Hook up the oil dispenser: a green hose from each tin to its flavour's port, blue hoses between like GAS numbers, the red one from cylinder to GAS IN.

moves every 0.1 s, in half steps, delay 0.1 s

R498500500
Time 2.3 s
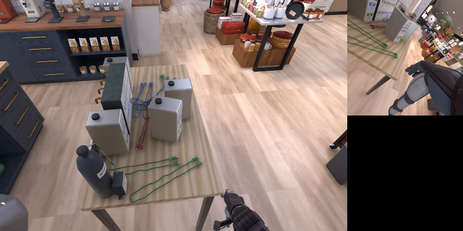C545 R546683308500600500504500600081t513490603i518589604m503590605r489590602l476588586e554601231

Rm500499500
Ri498500500m500484499r500491501l500498501
Ri496500500m500463488r500464495l502480506
Ri496500500m501452468r502446473l505455497
Ri497500500m502463463r502455456l506448474
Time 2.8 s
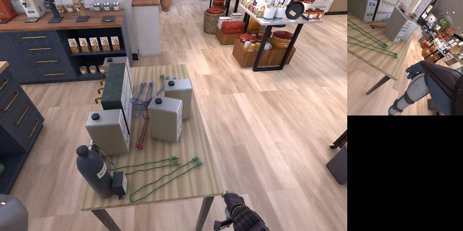C545 R546683308500600500504500600074t513490603i515589604m503564600r489568602l477577590e554601231

Rm502482472l504465460
hold
Rm500498494l500499486
Rt500501500i500499500m500500495r500500495l500501495
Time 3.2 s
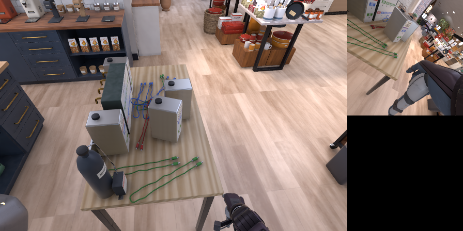C545 R546683308500600500504500600061t513490603i513589604m505536567r491533560l482532553e554601231

R496494501t500511501i500489501
R496488501t500512501i500487501
R496476501t500515501i500485501
R496466503t500513500i500487500
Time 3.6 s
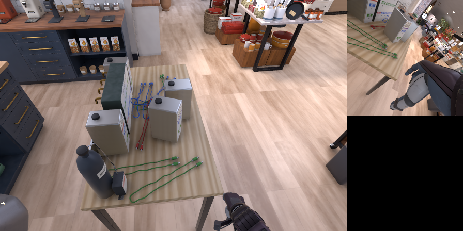C545 R546682308500600500504500600045t513500604i513578605m505537562r491533556l482533550e554601231

R496454503t500513500i500487500
R496444501t500513500i500488500
R496438501t500504500i500499500
R496436501t501514498i501487498m500500499r500501499l501500499e475456488
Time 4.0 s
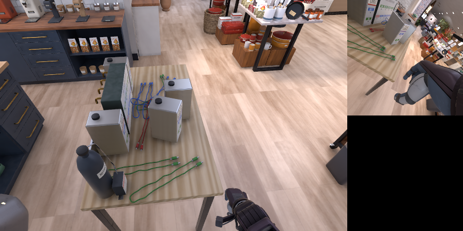C545 R546672308500600500505500600022t513515605i513562605m505537562r491533555l482533550e551593229

R496442503t500502500i500496500m500500501r500501500l501500500
R496450501t500503500m500500501
R498462500t500510498i500490498m500500499
R498472500t503529489i504473488m500500497r500500498l500500498
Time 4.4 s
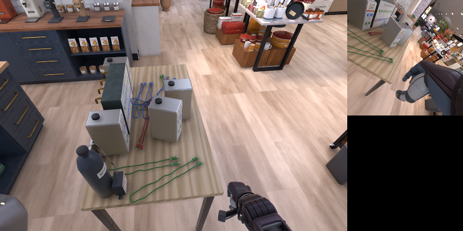C545 R546660308500600500505500600015t513519604i513558605m505536563r491534555l482533550e546586227

R496484503t499499500i499502500m500501500r500499500l500499500
Rm500500501
Rt499486504r500500501l500500501
hold
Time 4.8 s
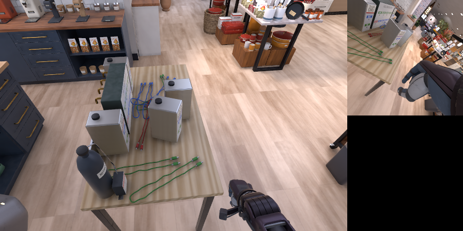C545 R546658308500600500504500600009t512524603i513555604m505537562r492533555l482532550e545585225

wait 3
R496500503
hold
R496500503
hold
hold
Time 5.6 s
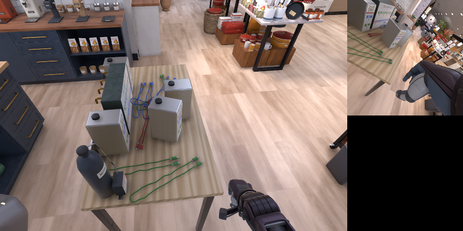C545 R546658309500600500505500600015t513520605i512558605m505537562r492534555l482533550e545585225

hold
B500499505
B501497513
B502495522
B503493531
B504491539
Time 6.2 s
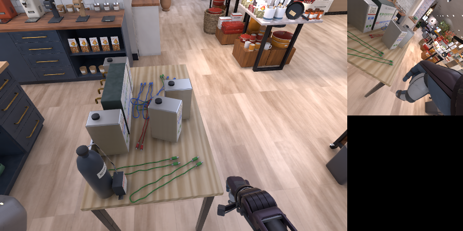C545 R544657312500600500501500600015t513520605i512558605m505537562r492534555l482533550e547585229

B505489547
B506488554
B506486561
B507485567
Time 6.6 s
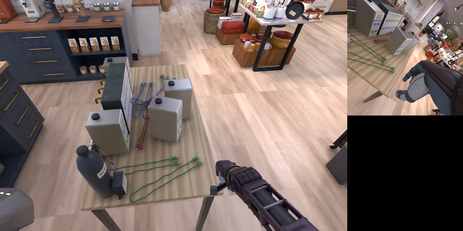C545 R538658328500600500488500599015t513520605i512558605m505537562r492534555l482533550e551585246

B508484571
B508483575
B508482578
B509482581
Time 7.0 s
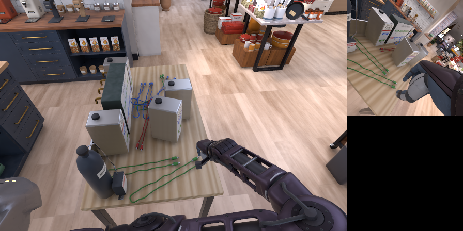C545 R523658349500600500467500594015t513520605i512558605m505537562r492534555l482533550e553585272

B509482583
B509482584
B509481583
B509481582
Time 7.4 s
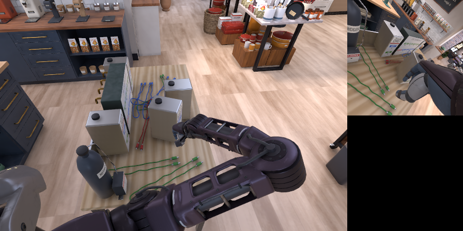C545 R501658370500600500445500583015t513520605i512558605m505537562r492534555l482533550e549585302

B509482579
B508483576
B507485570
B507486566
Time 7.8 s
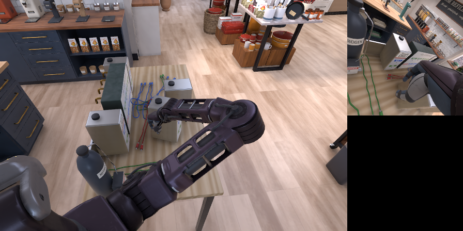C545 R475658384500600500427500568015t513520605i512558605m505537562r492534555l482533550e538585329

B507486561
B506487554
B504489546
B503492538
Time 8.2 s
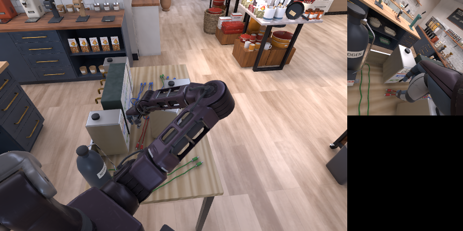C545 R453658390500600500416500553015t513520605i512558605m505537562r492534555l482533550e525585349

B503494530
B502495522
B501497513
hold
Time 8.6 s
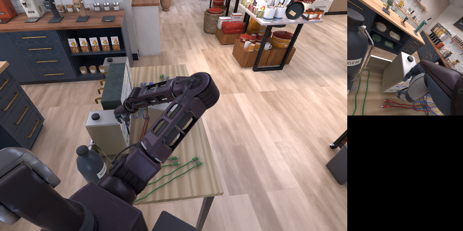C545 R442658392500600500411500545015t513520605i512558605m505537562r492534555l482533550e518585357

hold
hold
hold
hold
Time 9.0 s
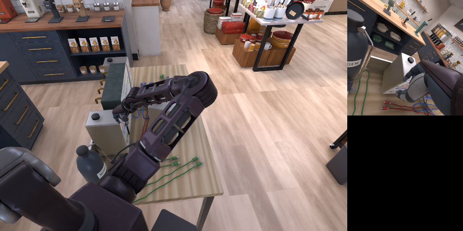C545 R441658392500600500410500545015t513520605i512558605m505537562r492534555l482533550e517585358

hold
hold
R495498495496504503500
R490496492491510506500
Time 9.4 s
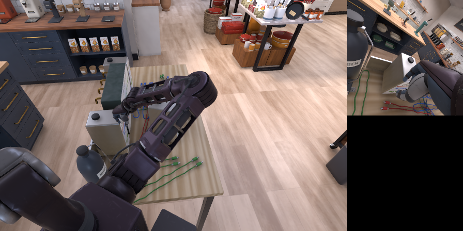C545 R441658392500600500410500545015t513520605i512558605m505537562r492534555l482533550e517585358

R486494490485516509500
R481492487480522514500e496494501
R477488486473528517500e494492499
R472486483467536521500
